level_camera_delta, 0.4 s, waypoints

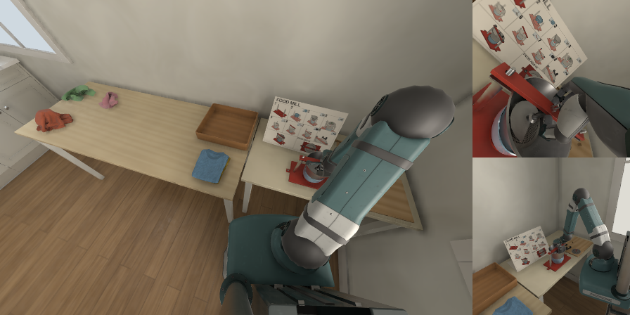R 456 716 436, 18 98 5, 46 -12 88, 13, tips 16 27 107, 18 65 108, 6 45 64. Base. Head 2 56. Camera 864, 0 83 55, 100 0 0

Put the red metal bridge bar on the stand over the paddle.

R500502499500500500513t500491500i499511500m500497506 B500500500 E500500
